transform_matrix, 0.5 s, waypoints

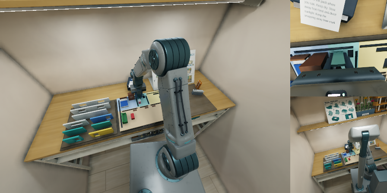R 516 150 48, 1 0 -100, 18 -98 0, 30. Base. Camera 1 143 645, 65 -6 -76, -9 -100 0
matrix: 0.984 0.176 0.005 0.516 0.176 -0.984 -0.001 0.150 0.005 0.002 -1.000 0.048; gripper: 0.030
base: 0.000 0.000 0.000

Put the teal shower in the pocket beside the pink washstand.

matrix: 0.984 0.176 0.006 0.515 0.176 -0.984 0.000 0.151 0.006 0.001 -1.000 0.045; gripper: 0.022
